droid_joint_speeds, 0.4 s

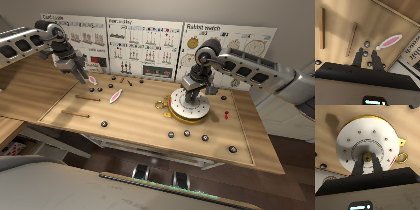R joints 75 27 -79 96 -103 95 -147, 446 -81 73, 0 0 -100, -56 83 0, 24. L joints 78 67 -79 78 -95 89 108, 469 457 90, 0 0 -100, 99 14 0, 26. Torso joints 355. Base. Head 10 53. Camera 113 13 440, 59 10 -80, 17 -98 0

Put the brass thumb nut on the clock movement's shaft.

[-0.04, 0.00, -0.02, -0.01, -0.04, -0.04, -0.01, 1.00, 0.00, 0.00, 0.00, 0.00, 0.00, 0.00, 0.00, 0.77, 0.000, 0.000, 0.000, 0.000, 0.00, 0.00]
